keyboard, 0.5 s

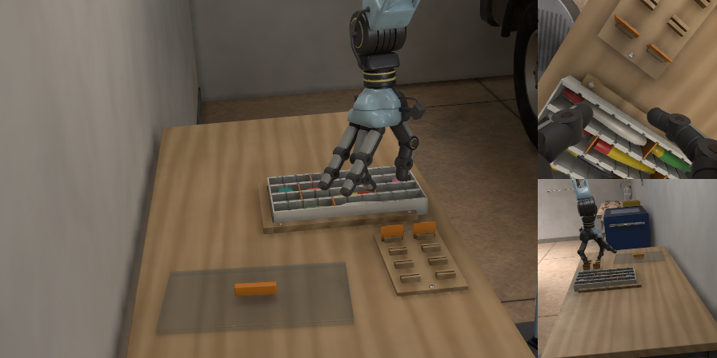R 175 621 1469, 1 99 -11, -79 -6 -60, 60, tips 0 -51 176, 30 121 161, 0 33 178, -30 121 161. Camera 723, -3 38 92, 100 7 0

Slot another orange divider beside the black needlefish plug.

> d44 r2 s57 i1 q40 j4 x34 thumb 0 17 0 middle 0 -10 0
